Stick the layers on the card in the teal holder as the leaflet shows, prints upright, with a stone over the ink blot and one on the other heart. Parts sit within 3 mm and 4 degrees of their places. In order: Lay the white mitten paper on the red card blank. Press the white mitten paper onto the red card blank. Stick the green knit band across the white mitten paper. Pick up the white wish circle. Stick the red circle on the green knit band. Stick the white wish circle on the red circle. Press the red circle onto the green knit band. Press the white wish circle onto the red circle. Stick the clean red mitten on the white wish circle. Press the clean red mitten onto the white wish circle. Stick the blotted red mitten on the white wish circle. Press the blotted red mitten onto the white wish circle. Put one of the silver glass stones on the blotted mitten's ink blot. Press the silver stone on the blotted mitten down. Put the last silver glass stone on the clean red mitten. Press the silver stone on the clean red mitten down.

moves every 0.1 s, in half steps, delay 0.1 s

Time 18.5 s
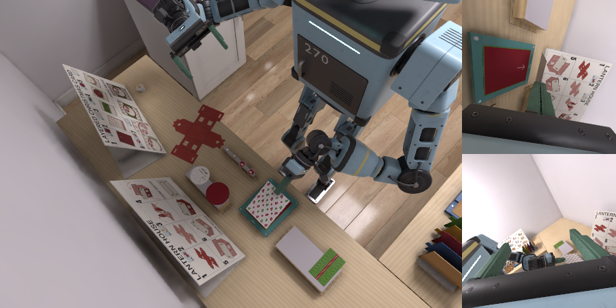C565 R466668394552506415418533452110e454719492 L510768334438553442461415463000e617754344

hold
hold
hold
L501506502
L501514504
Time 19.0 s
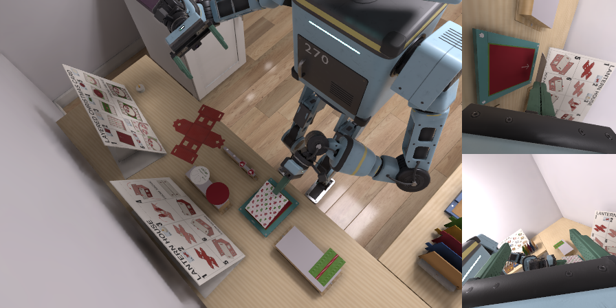C565 R466667394552506415418533452110e454719492 L510770335438553442461415463000e617755344

L501522504
L503526501
L503524501
L503522503
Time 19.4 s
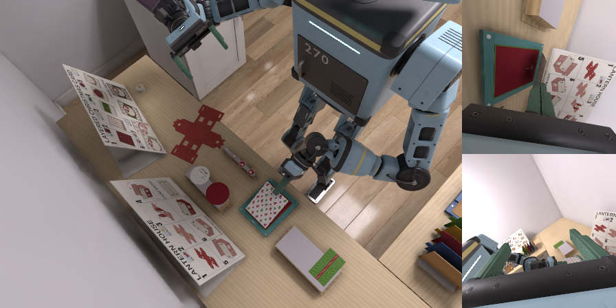C565 R466667394552506415418533452110e454719492 L510775335438553442461415463000e618755346

L504522505
L506522506
L506522506
L506524506
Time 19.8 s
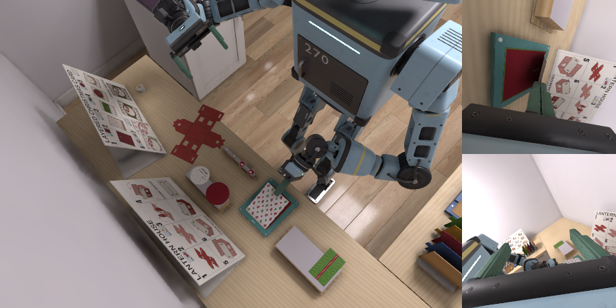C565 R466667394552506415418533452110e454719492 L511779337438553442461415463000e620756347

L506526506500498500500
L506524504
L503520503
L503514501
